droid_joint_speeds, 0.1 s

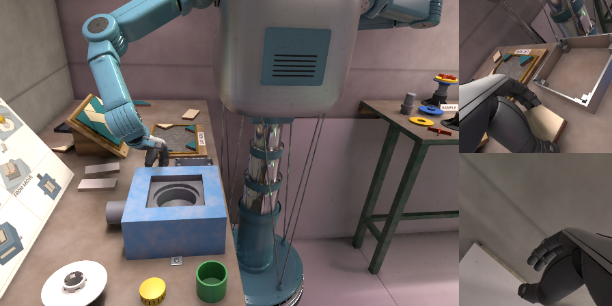R joints 43 82 -61 138 -143 63 -113, 369 -310 212, 0 0 -100, 100 -1 0, 32, tips 15 23 124, 24 70 125, 7 70 126. L joints -25 63 -119 86 -90 -88 142, -187 376 21, 0 0 -100, -92 39 0, 63, tips 15 -6 124, 24 -81 125, 6 -88 125. Torso joints 439. Base. Camera -956 294 490, 87 -14 -47, -14 -99 5

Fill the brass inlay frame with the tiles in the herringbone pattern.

[0.00, 0.00, 0.00, 0.00, 0.00, 0.00, 0.00, 0.67, 0.000, 0.000, 0.000, 0.000, 0.000, 0.000, 0.000, 0.000, 0.000, 0.03, 0.23, -0.05, 0.35, -0.14, 0.01, -0.22, 0.50, 0.000, 0.000, 0.000, 0.000, 0.000, 0.000, 0.000, 0.000, 0.000, 0.000, 0.000, 0.000, 0.00]
